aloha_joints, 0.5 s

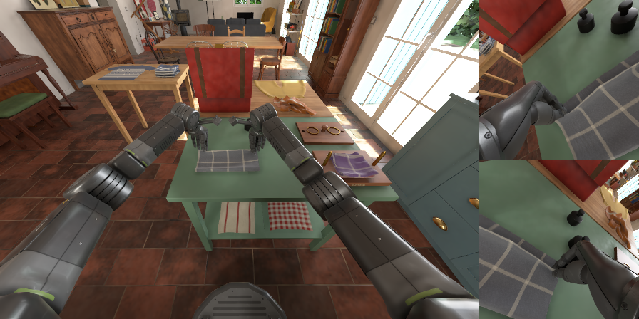R joints 69 2 -40 53 24 -82 31, 670 -61 40, -16 2 -99, 99 -1 -16, 0, tips 16 43 126, 22 53 126, 4 48 126, -12 47 121, -28 49 109. L joints 75 20 -59 59 48 -74 31, 674 159 42, -16 -2 -99, -99 3 16, 0, tips 12 -45 124, 22 -47 124, 4 -51 128, -12 -47 122, -28 -49 109. Torso joints 238. Base. Head 0 40. Camera 126 1 527, 70 0 -71, 0 -100 0
[1.304, 0.352, -1.024, 1.032, 0.834, -1.299, 0.539, 0.00, 0.012, -0.045, 0.124, 0.022, -0.047, 0.124, 0.004, -0.051, 0.128, -0.012, -0.047, 0.122, -0.028, -0.049, 0.109, 1.201, 0.031, -0.694, 0.933, 0.417, -1.432, 0.546, 0.00, 0.016, 0.043, 0.126, 0.022, 0.053, 0.126, 0.004, 0.048, 0.126, -0.012, 0.047, 0.121, -0.028, 0.049, 0.109, 0.238, 0.000, 0.000, 0.000, -0.001, 0.699]

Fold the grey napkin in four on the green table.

[1.329, 0.280, -1.026, 0.858, 0.847, -1.263, 0.464, 0.00, 0.016, -0.063, 0.117, 0.020, -0.040, 0.122, 0.005, -0.042, 0.123, -0.012, -0.048, 0.122, -0.028, -0.050, 0.109, 1.251, -0.018, -0.688, 0.751, 0.430, -1.354, 0.495, 0.01, 0.017, 0.065, 0.117, 0.020, 0.039, 0.121, 0.005, 0.043, 0.123, -0.012, 0.047, 0.121, -0.028, 0.050, 0.109, 0.238, 0.000, 0.000, 0.000, -0.001, 0.699]
